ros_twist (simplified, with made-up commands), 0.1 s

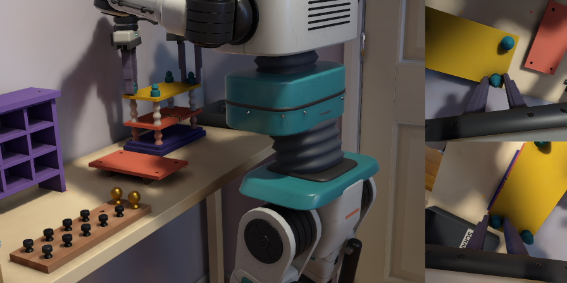R 522 -193 186, 0 0 -100, 87 48 0, 34. L 572 2 186, -1 0 -100, -57 82 1, 34. Base. Camera -673 1049 510, 64 -71 -29, -75 -66 -4

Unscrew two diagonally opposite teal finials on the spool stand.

right_twist: {linear: {x: 0.003, y: -0.006, z: -0.004}, angular: {x: -0.01, y: 0.00, z: -2.08}}
right_gripper: {position: 0.034}
left_twist: {linear: {x: 0.007, y: -0.003, z: -0.004}, angular: {x: -0.05, y: -0.05, z: -2.07}}
left_gripper: {position: 0.034}
cmd_vel: {linear: {x: 0.000, y: 0.000}, angular: {z: 0.00}}
